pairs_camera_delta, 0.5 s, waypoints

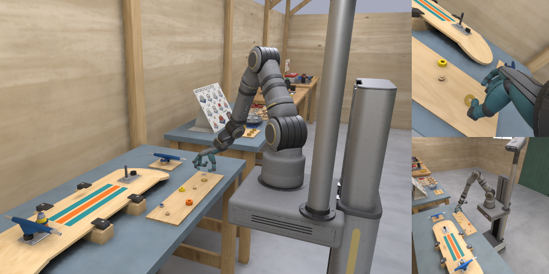R -8 141 1303, -11 99 5, -92 -12 38, 22, tips 13 15 91, 14 64 91, 5 37 62. Base. Camera 559, 1 -96 -29

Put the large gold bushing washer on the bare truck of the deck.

position x=+0 y=+42 z=+11 grip=+1 thumb thumb_x=+0 thumb_y=+0 thumb_z=+0 index index_x=+0 index_y=+0 index_z=+0 middle middle_x=+0 middle_y=+0 middle_z=+0 | base forward=+0 left=+0 turn_left=+0.0
